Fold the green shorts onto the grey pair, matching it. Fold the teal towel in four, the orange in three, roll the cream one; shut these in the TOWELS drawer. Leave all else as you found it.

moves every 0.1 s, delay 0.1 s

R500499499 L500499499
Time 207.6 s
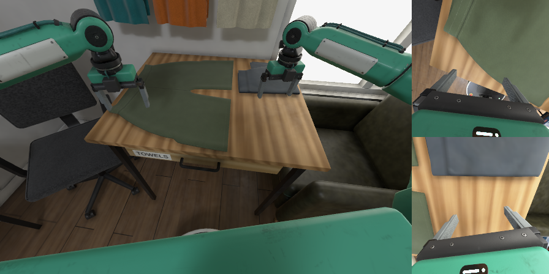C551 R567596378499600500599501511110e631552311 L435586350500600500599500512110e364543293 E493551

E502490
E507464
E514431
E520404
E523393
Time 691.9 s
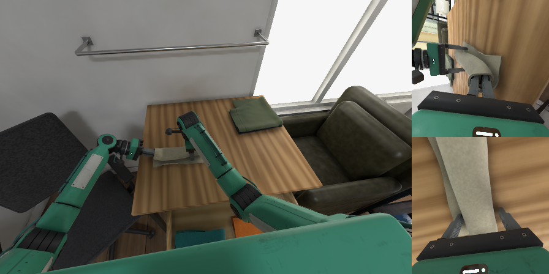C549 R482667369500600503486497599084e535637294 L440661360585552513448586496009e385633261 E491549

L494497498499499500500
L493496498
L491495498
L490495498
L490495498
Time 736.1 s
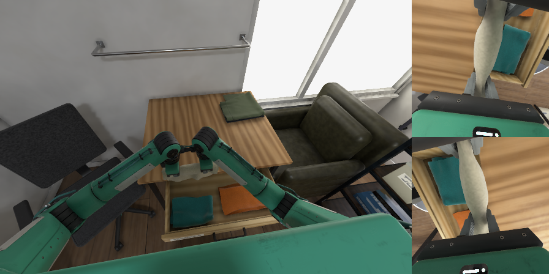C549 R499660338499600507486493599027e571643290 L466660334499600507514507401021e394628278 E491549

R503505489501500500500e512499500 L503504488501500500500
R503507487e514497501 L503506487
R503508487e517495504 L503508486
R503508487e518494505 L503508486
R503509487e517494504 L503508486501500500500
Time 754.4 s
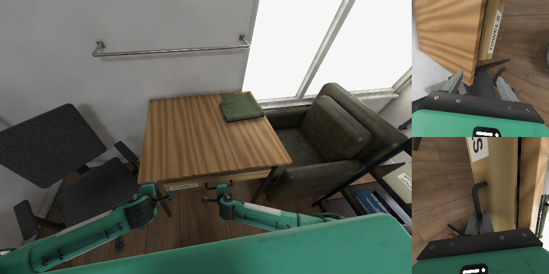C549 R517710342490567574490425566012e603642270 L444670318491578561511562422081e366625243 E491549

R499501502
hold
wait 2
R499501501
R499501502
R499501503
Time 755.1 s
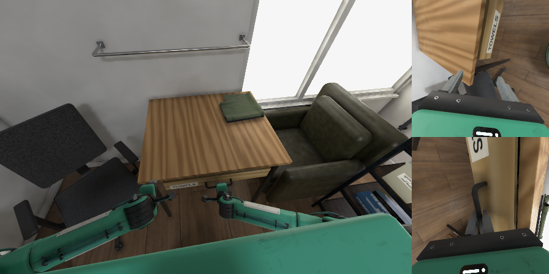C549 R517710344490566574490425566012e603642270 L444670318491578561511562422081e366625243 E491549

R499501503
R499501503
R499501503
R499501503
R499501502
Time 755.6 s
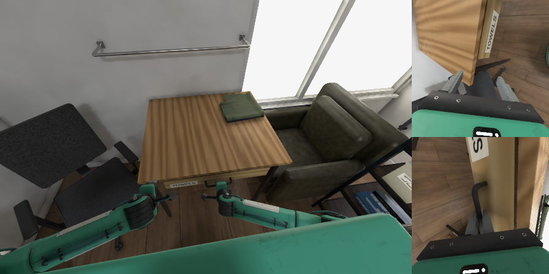C549 R517710345490567574490425566012e602642271 L444670318491578561511562422081e366625243 E491549

R499501502
R499501503
R499501503
R499501502
R499501502
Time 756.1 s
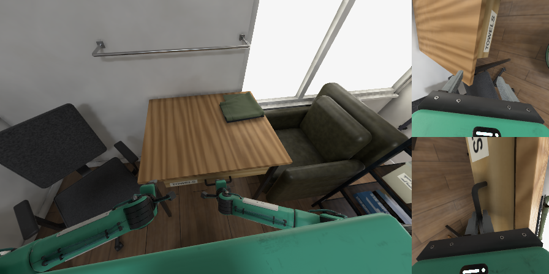C549 R517710347490566574490425566012e602642272 L444670318491578561511562422081e366625243 E491549

R499501502
R499501503
R499501503
R499501502
R499501502
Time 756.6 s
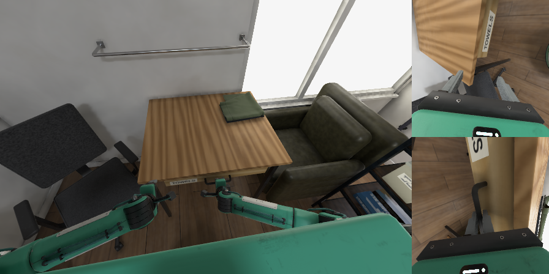C549 R516710349490566574490425566012e601642273 L444670318491578561511562422081e366625243 E491549

R499501503
R499501503
R499501503
R499501502
R499500503
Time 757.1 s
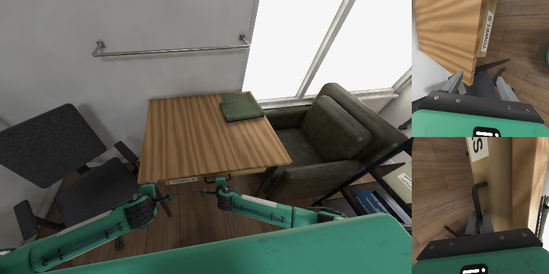C549 R516710350490567574490425566012e601642274 L444670318491578561511562422081e366625243 E491549

R498500505
R500500500500500500500
hold
hold
hold
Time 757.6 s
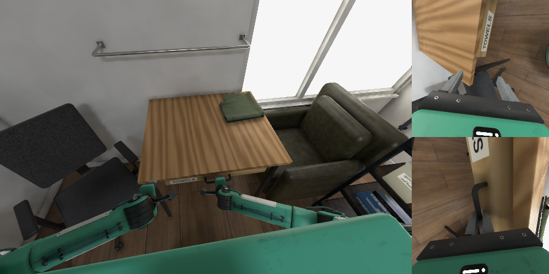C549 R516710350490567574489426566012e601642274 L444670318491579561511562422081e366625243 E491549

hold
hold
R500499499500500501510
R500499499500500501507
R500499499500501500505
hold
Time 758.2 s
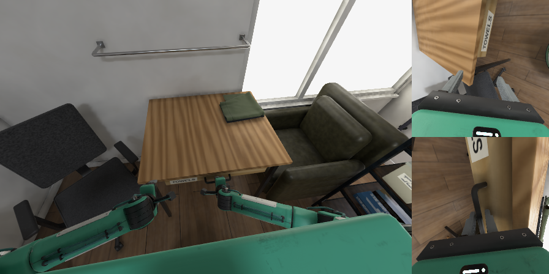C549 R516710350490567574490426566022e601642274 L444670318491579561511562422081e366625243 E491549

R500500499500500500500
hold
hold
R501497497
R501495495500500500504
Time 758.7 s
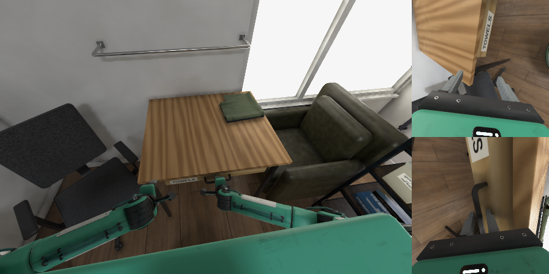C549 R516710350490567573490426566026e601642274 L444670318491579561511562422081e366625243 E491549

R501493492
R502492491
R502490489
R502490488501500500504
R502489488
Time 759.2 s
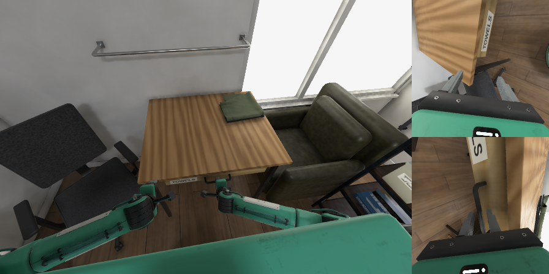C549 R517706345490567574490426566034e604641271 L444670318491579561511562422081e366625243 E491549

R502489488500500500506
R503488489
R504487488500500500505
R504485487
R505484485500500500506
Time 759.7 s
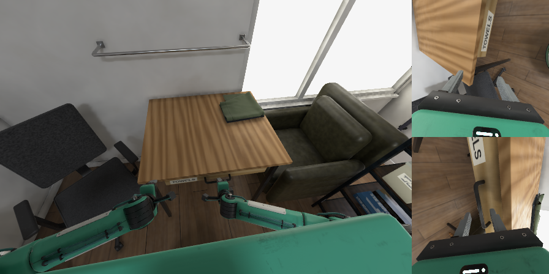C549 R518699339490567573490426566045e608640268 L444670318491579561511562422081e366625243 E491549

R506483485
R506483485501500500506
R506483485
R506483485500500500506
R506482485e511494498
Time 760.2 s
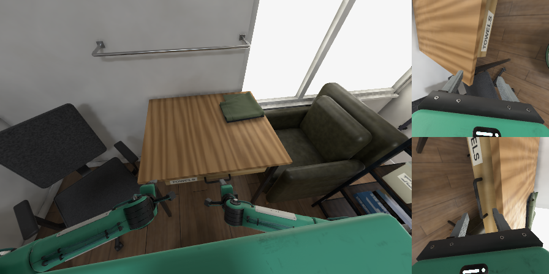C549 R521690331490567574490426566063e614638265 L444670318491578561511562422081e366625243 E491549

R507483485500500500506e510493498
R506484486e509494496
R506485487500500500505e508495496
R506486488
R505487489500500500506
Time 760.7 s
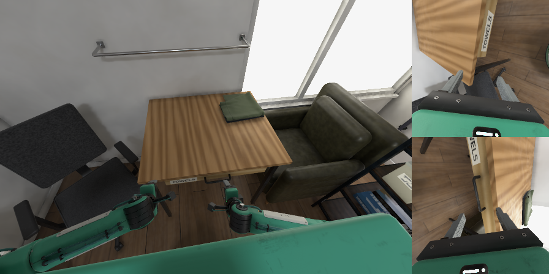C549 R524682324489567573490426566074e619634263 L444670318491579561511562422081e366625243 E491549

R504489491
R503491492
R502494495
hold
hold
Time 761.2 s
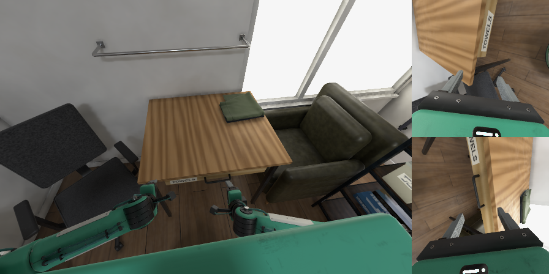C549 R525678321489567573490426566080e621633262 L444670318491578561511562422081e366625243 E491549

hold
hold
hold
hold
hold
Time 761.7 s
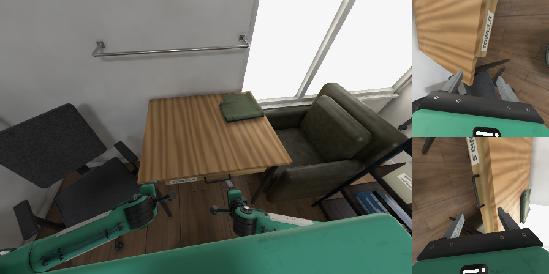C549 R525678321490567573490426566080e621633262 L444670318491578561511562422081e366625243 E491549

hold
hold
hold
hold
hold
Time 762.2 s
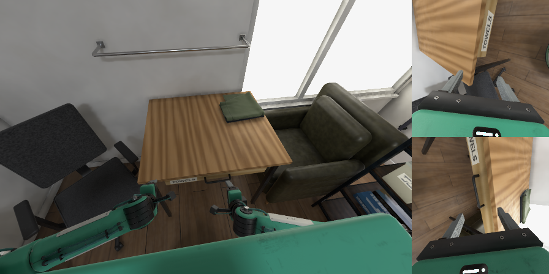C549 R525678321490567573490426566080e621633262 L444670318491579561511562422081e366625243 E491549

done
